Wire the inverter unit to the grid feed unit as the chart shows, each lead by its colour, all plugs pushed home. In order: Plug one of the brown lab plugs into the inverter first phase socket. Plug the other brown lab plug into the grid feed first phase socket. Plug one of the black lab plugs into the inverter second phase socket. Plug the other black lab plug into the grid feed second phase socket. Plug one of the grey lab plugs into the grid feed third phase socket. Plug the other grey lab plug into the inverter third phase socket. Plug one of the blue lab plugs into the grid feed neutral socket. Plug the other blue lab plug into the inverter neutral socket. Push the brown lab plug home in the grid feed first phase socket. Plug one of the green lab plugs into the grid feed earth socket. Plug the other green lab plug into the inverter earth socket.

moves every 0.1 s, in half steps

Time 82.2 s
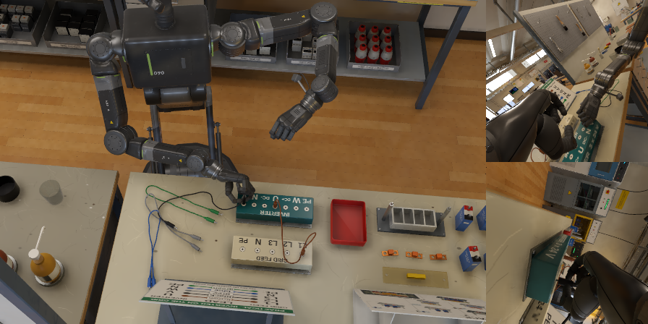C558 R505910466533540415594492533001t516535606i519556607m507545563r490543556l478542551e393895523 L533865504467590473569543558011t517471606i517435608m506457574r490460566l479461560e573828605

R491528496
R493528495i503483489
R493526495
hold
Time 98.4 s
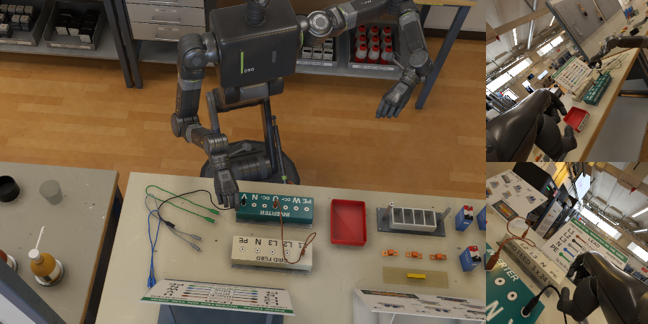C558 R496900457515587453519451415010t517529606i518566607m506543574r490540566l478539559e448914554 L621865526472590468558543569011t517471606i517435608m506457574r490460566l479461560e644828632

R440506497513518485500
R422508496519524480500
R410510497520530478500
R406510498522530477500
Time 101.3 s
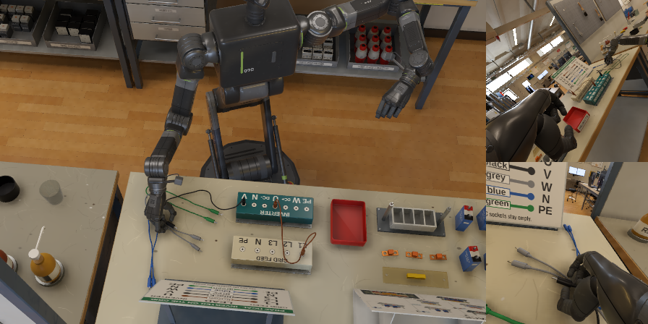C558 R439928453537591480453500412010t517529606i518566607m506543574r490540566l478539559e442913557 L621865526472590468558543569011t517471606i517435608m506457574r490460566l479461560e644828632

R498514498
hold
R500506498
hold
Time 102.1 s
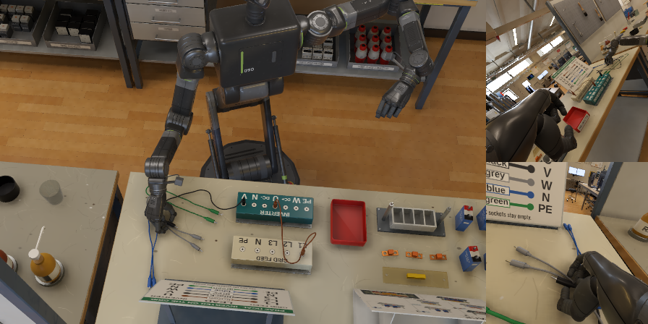C558 R439929453537591480453500412010t517529606i518565607m506544575r490540566l478539559e442913557 L621865526472590468558543569011t517471606i517435608m506457574r490460566l479461560e644828632

Rt500504501i500496501
Ri500496501
Rt500503500i500495500
Rt499500500i501495500m500499500
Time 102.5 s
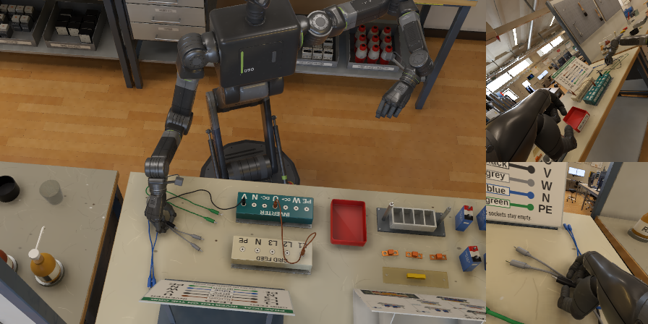C558 R439929453537591480453500412005t518532607i518562608m506544575r490540566l478539559e442913557 L621865526472590468558543569011t517471606i517435608m506457574r490460566l479461560e644828632

Rt500497500i501494500
hold
Rt500498500i500494499
Ri500494499
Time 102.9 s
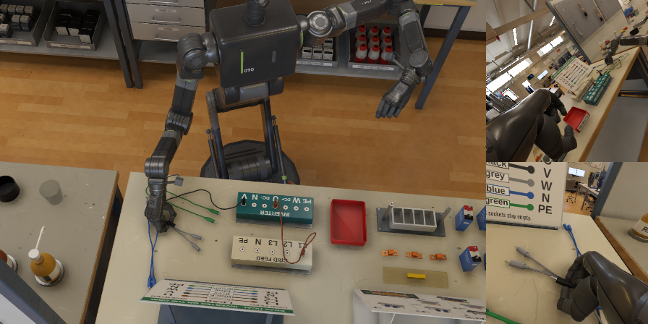C558 R439929453537591480453500412005t518530606i519557608m506543574r490540566l478539559e442913557 L621865526472590468558543569011t517471606i517435608m506457574r490460566l479461560e644828632

hold
Ri501495499
Ri500499500
Rt500507497i501494496m500500499r500500499l501500499
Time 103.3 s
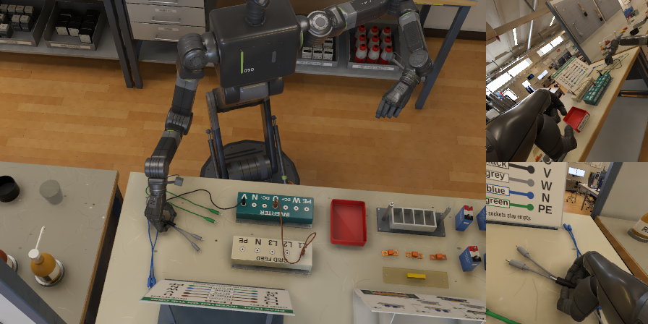C558 R439929453537591480453500412004t518529606i519555608m506543574r490540566l478539559e442913557 L621865526472590468558543569011t517471606i517435608m506457574r490460566l479461560e644828632

Rt501514494i503488492m500500497r500500497l501500497
Rt502519491i504483488
Ri504483489m500500497r500500497
Rm500500497r500500497l501500497
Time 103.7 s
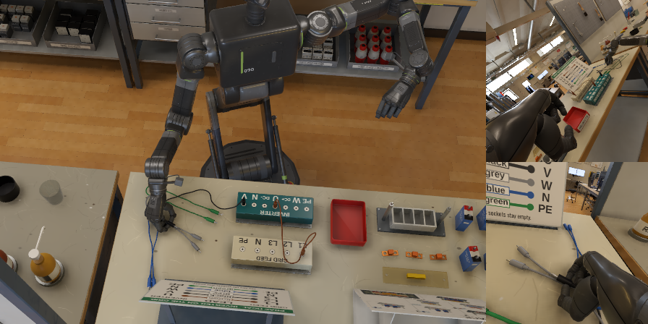C558 R439929453537591480453500412000t519534605i519554607m506544571r490540563l479539557e442913557 L621865526472590468558543569011t517471606i517435608m506457574r490460566l479461560e644828632

Rt501516491i504483489m500500497
Rm500500497r500500497
Rm500500497r500500497l500500498
hold
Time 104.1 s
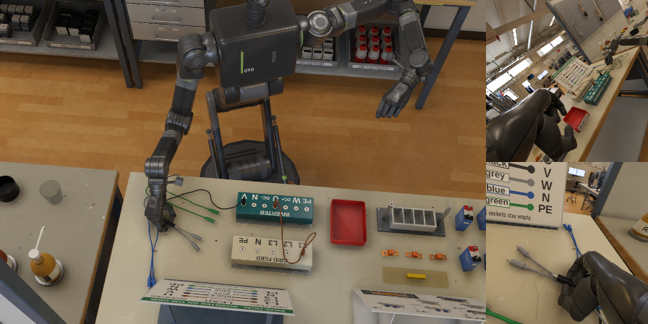C558 R439929453537591480453500412000t519535605i519554607m507544567r491540559l479539553e442913557 L621865526472590468558543569011t517471606i517435608m506457574r490460566l479461560e644828632

R498500500t501516492i504482489m500500497r500501497l500501498
R498492500
R498476500m500500497l500501499
R500458498t501515492i504483489m500501498r499501499l500501499
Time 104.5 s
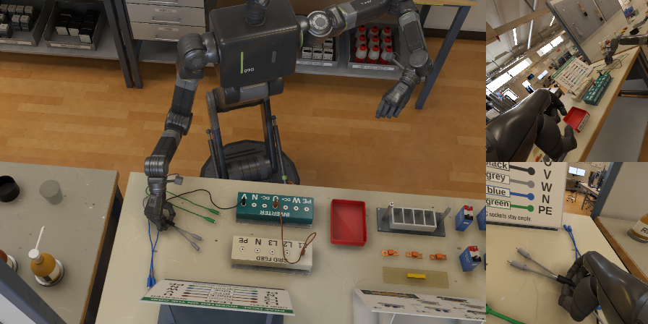C558 R439926453537591480453500412000t518535606i519554609m507544564r491540557l479540552e442913557 L621865526472590468558543569011t517471606i517435608m506457574r490460566l479461560e644828632

R500452498t500510495i503486492m500501498
R500456498t500507497i502489494r499501499l500501499
R498470498r500501499
R498480498r500502499
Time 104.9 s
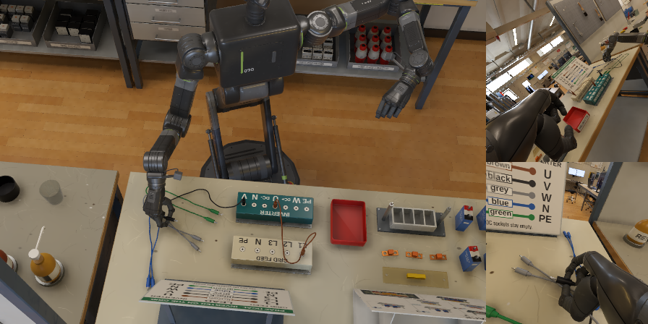C558 R439919453537591480453500412001t517534606i522555609m507545563r490542556l478541551e440912554 L621865526472590468558543569011t517471606i517435608m506457574r490460566l479461560e644828632

hold
hold
R500500498
hold
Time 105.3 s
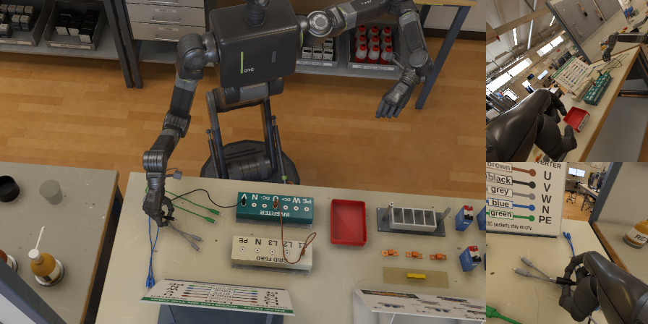C558 R439918453537591480453500412000t517534606i522555609m507545563r490543556l478541551e440912553 L621865526472590468558543569011t517471606i517435608m506457574r490460566l479461560e644828632

hold
R497500486502496500500
R494500471502490500500
R490500447500484500500t503508496
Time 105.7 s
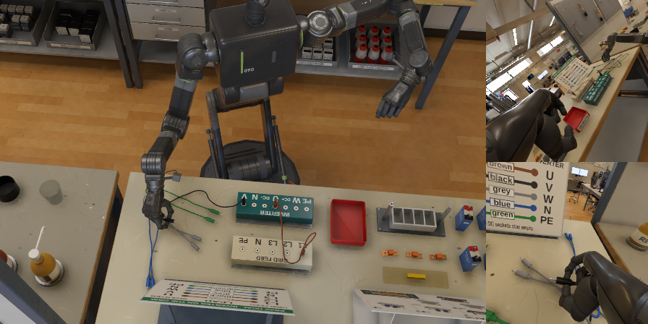C558 R438918450538591482456501410000t517534606i522555609m507545562r490543556l478541551e439911551 L621865526472590468558543569011t517471606i517435608m506457574r490460566l479461560e644828632

R486500427498480500500
R486500417500476500500
R487502419500476500500t502510495i499487492
R490512435500480500500t502512494i500485490
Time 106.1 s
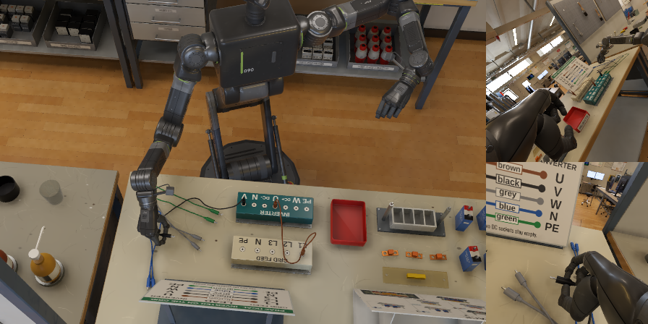C558 R436919436541591488471501404001t518534606i521555609m507545562r490543556l478541551e434905538 L621865526472590468558543569011t517471606i517435608m506457574r490460566l479461560e644828632

R491524455498488500500t502513493i500484489
R496534476498494500500t502515492i502483489
R498540490t502517491i504482488
R500538498t502513494i503486491
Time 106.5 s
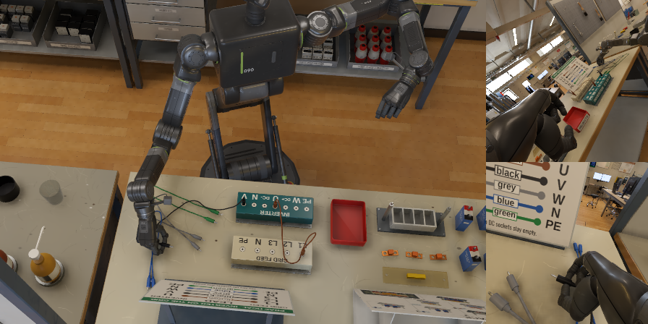C558 R436925431541591490475500403000t519534606i519554609m507545562r490543556l478541551e434902534 L621865526472590468558543569011t517471606i517435608m506457574r490460566l479461560e644828632

R500532500t501508496i502490494r500501499l500501500
R498522500
R500514500
hold
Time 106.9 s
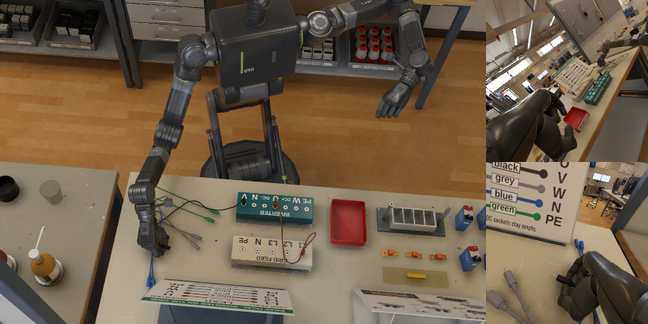C558 R436929431541591489474500403001t519534606i519554609m507545562r490544555l478542551e435903535 L621865526472590468558543569011t517471606i517435608m506457574r490460566l479461560e644828632

Rt501510495i503488493
Rt501512494i503486492
Rt501513493i503485491
Rt501515492i504484490
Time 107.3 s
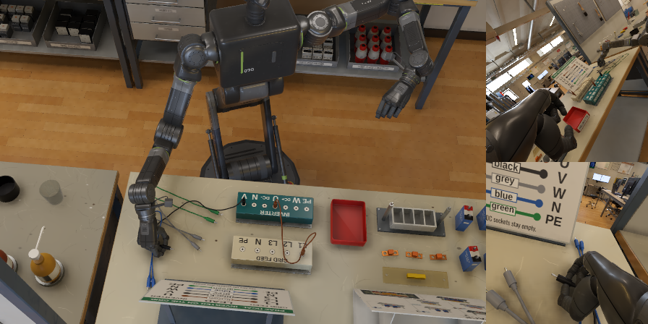C558 R436929431541591489474500403000t519534606i519554609m507545562r490544555l478542551e435903535 L621865526472590468558543569011t517471606i517435608m506457574r490460566l479461560e644828632

Rt501508496i502491495
Rt500500501i500499500
Rt500499500i500501500
Rt500498500i499501500
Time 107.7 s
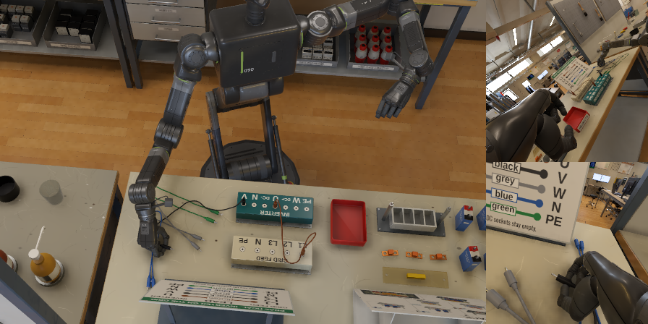C558 R436929431541591489474500403002t520533607i519556609m507545562r490544555l478542551e435903535 L621865526472590468558543569011t517471606i517435608m506457574r490460566l479461560e644828632

R498506498t500497500i499502500
R498506498t500497501i499503500
Rt499493501i499512500m500499504r500498504l500498503
Rt497492501i498513500m500499506r500499503l500499503
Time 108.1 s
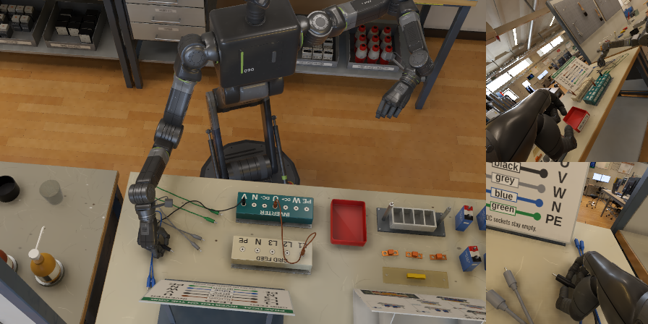C558 R436929431541591489474500403009t520528607i518561607m507544564r490542557l478541552e435903535 L621865526472590468558543569011t517471606i517435608m506457574r490460566l479461560e644828632

Ri499512500m500500507r500499505l500499503
Rt496495500i499507500m500500506r500499503l501498505
Rt498499500i500501500m500500506r500498507l501498506
Rt499506498i501493498m500499503r500498504l501499504
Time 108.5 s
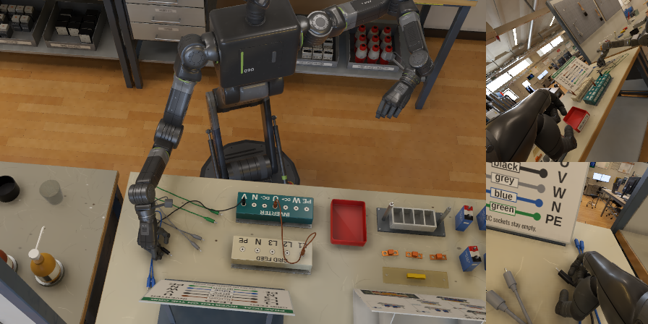C558 R436929431541591489474500403017t518525606i517569607m507544573r490541563l478539558e435903535 L621865526472590468558543569011t517471606i517435608m506457574r490460566l479461560e644828632

Rt500513496i502486495m500500499r500500501l501500500
R500506500t501519493i503482492m500500497r500500497l501500497
Ri503487494m500500497l501500497
R502502500t501508498i501493498m500500497r500500497
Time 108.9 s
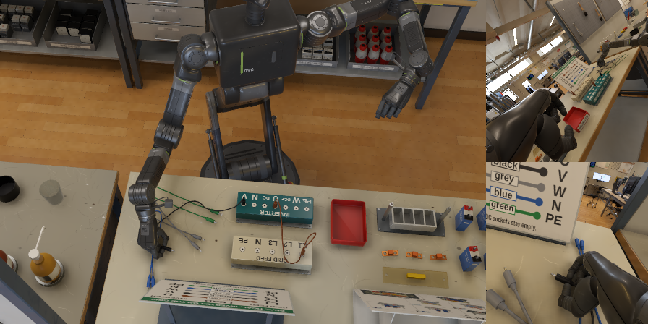C558 R436929431541591489474500403001t518535603i519559604m507544570r490540562l479539556e435903535 L621865526472590468558543569011t517471606i517435608m506457574r490460566l479461560e644828632

R502502500t500503500i500496500m500500497r500500497l500500498
Rt500499501i499499501m500500497l500500498
Rt500498502i500500502m500500497r500501497l500501498
R502504500m500500497l500501498
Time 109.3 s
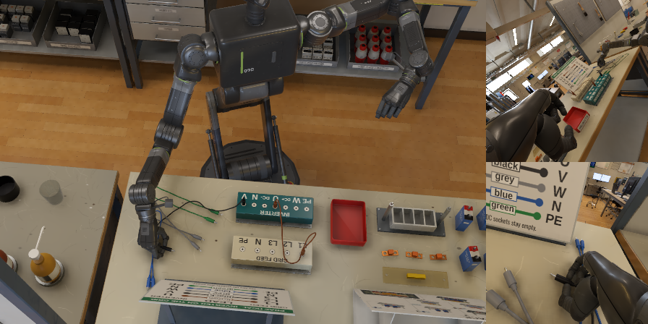C558 R436929431541591489474500403002t518534604i519559606m507544566r490541558l479540553e435903535 L621865526472590468558543569011t517471606i517435608m506457574r490460566l479461560e644828632

Rm500501500r500501500l500501500
Rt500499501m500500502r500500502l500500502
Rm500500504r500500504l500500503
Rt500498501m500499504l500499503
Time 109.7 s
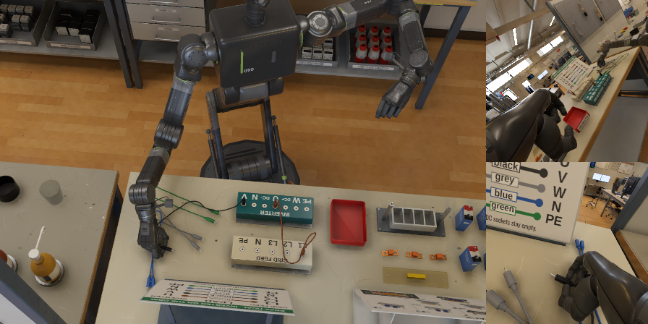C558 R436929431541591489474500403002t518534605i519559607m507544568r490541561l478540555e435903535 L621865526472590468558543569011t517471606i517435608m506457574r490460566l479461560e644828632

R508506499i500501501m500500504r500500503
R511506496r500499502l501499502
Rm500500502r500499502
hold
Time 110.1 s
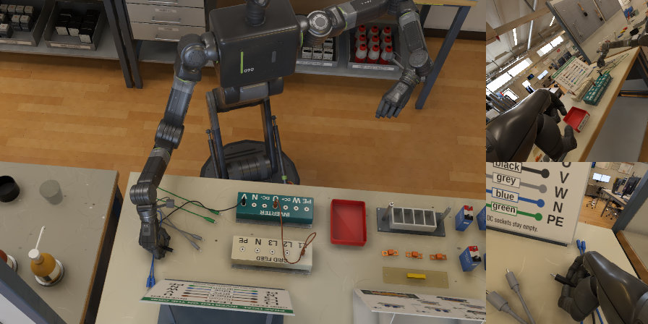C558 R437929431541591489474500403003t518533605i519559607m507543572r491540564l479539558e435903534 L621865526472590468558543569011t517471606i517435608m506457574r490460566l479461560e644828632

Rm500500501l500500501
Rr500500501
hold
Rt500503500i500497499
Rt501509497i501491496m500500498r499501498l500501498
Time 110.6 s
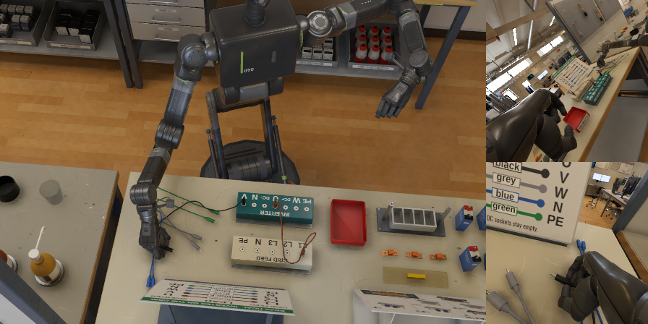C558 R437929431541591489474500403003t518533605i519559607m507544572r491540564l479539558e435903534 L621865526472590468558543569011t517471606i517435608m506457574r490460566l479461560e644828632

Rt501515493i502486492m500500497r500500497
Rt502516492i503485492l501501497
Rt502516492m500500497r500500497
Rm500500497r500500497l501501498
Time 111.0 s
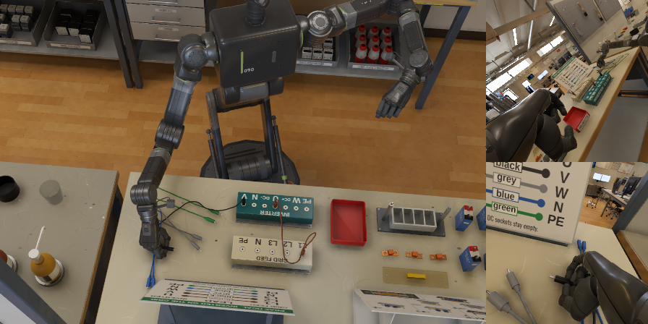C558 R437929431541591489474500403000t518536605i519557607m507544569r490540561l479540555e436903534 L621865526472590468558543569011t517471606i517435608m506457574r490460566l479461560e644828632

Rt502516492i502485491m500500497l500500498
Rm500500497r500501497l500500498
hold
Rm500500497l500501498
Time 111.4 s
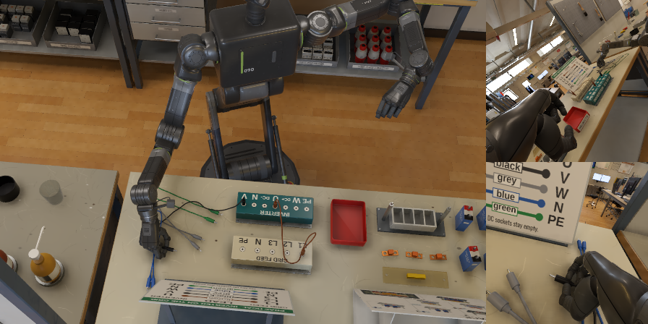C558 R438929431541591489474500403000t518536605i519557607m507544565r490541558l479540553e436903534 L621865526472590468558543569011t517471606i517435608m506457574r490460566l479461560e644828632

R500502500m500501498r499501498
R500496500
R500484500
R500466500t502514492i502486491m500501499r500501499l500501499
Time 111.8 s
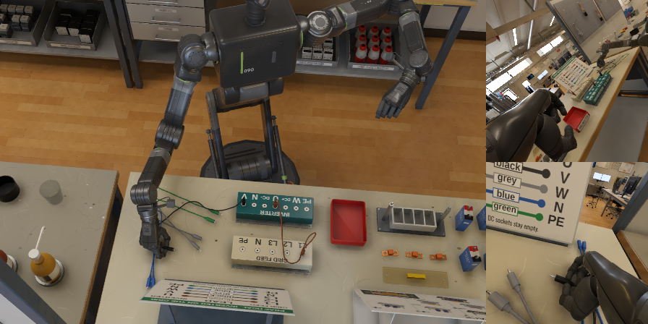C558 R438928431541591489474500403000t517536605i519558607m507545563r490542556l478541552e435903534 L621865526472590468558543569011t517471606i517435608m506457574r490460566l479461560e644828632

R498454498t501510495i501490494
R498452500t501506497i501493496r500501499
R498462500
R500474500
